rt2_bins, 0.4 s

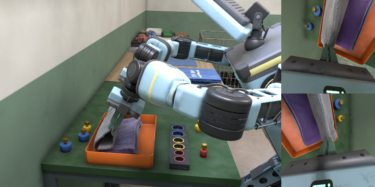R 614 45 125, 43 11 -90, 90 6 43, 4. L 598 267 121, 43 -4 -90, -90 -6 -43, 4. Base. Camera 395 1073 530, 13 -93 -33, -99 -15 2

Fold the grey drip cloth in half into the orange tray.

0 113 127 114 129 122 128 255 113 127 114 129 122 128 255 128 128 128
